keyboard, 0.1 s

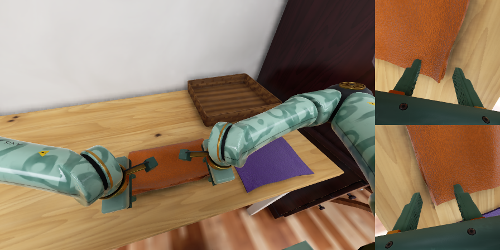R 70 412 201, -6 97 22, -22 -23 95, 52. L -165 413 144, -5 97 24, 22 24 -95, 52. Base. Head -14 46. Camera 1238, 0 72 70, 100 0 0

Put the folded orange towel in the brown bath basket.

R> a1 f5 k1 x3 L> d1 f5 k1 x3
